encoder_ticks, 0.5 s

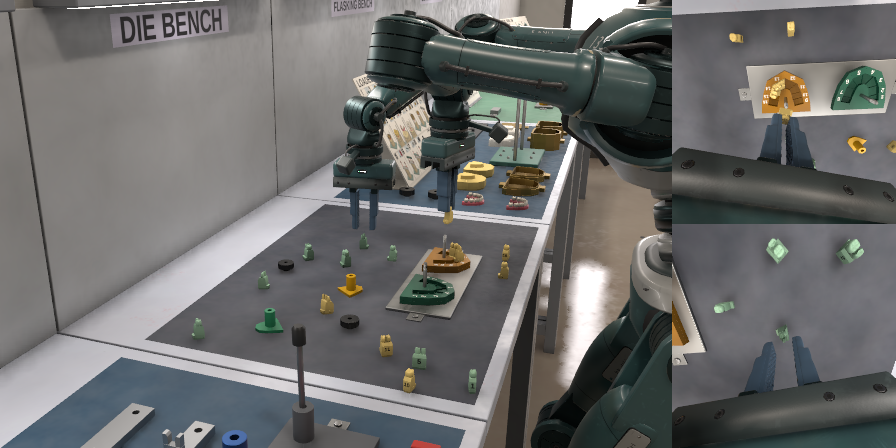R joints 96 11 -118 75 -77 66 -39, 513 -44 911, 0 0 -100, 99 15 0, 22. L joints 100 15 -105 111 95 -75 78, 347 0 979, 0 1 -100, 28 96 1, 7. Torso joints 440. Base. Camera 100 1180 1355, 34 -88 -33, -93 -36 -1
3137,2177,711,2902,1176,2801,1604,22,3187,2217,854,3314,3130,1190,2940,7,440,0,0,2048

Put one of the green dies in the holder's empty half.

3137,2178,709,2906,1173,2798,1608,22,3144,2165,831,3259,3095,1216,2967,0,440,0,0,2048
